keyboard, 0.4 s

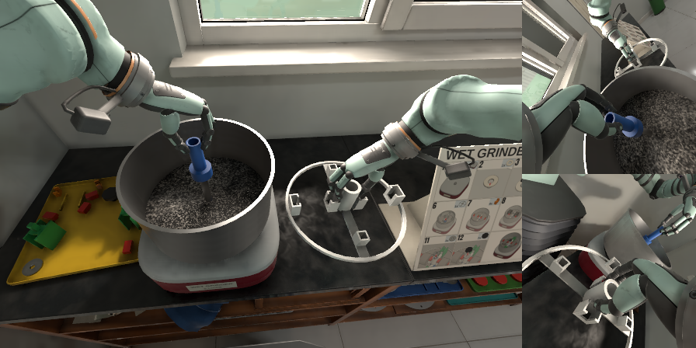R 180 358 266, 0 100 0, -100 0 -9, 29, tips 13 19 104, 17 60 105, 3 60 105. L -106 250 280, -1 100 2, -87 0 -50, 16, tips 13 -24 104, 18 -52 105, 3 -53 106. Base. Camera 560, 1 75 66, 100 -1 0

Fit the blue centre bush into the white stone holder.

R> x15 L> f6 s1 x15
